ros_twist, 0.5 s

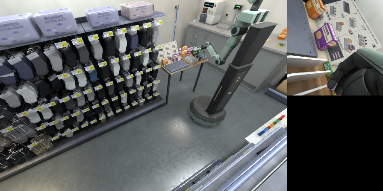R 617 22 919, 34 -11 -93, 67 73 16, 13, tips 20 40 148, 31 72 149, 8 72 150, -14 48 80. Base. Camera -870 1411 1900, 67 -20 -71, -35 -93 -6

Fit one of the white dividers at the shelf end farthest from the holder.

twist: {linear: {x: -0.017, y: 0.120, z: -0.012}, angular: {x: -0.21, y: -0.01, z: 1.04}}
gripper: {position: 0.015}
thumb: {thumb_x: 0.000, thumb_y: 0.000, thumb_z: 0.000}
index: {index_x: 0.000, index_y: 0.000, index_z: 0.000}
middle: {middle_x: 0.000, middle_y: 0.000, middle_z: 0.000}
ring: {ring_x: 0.000, ring_y: 0.000, ring_z: 0.000}
cmd_vel: {linear: {x: 0.000, y: 0.000}, angular: {z: 0.000}}
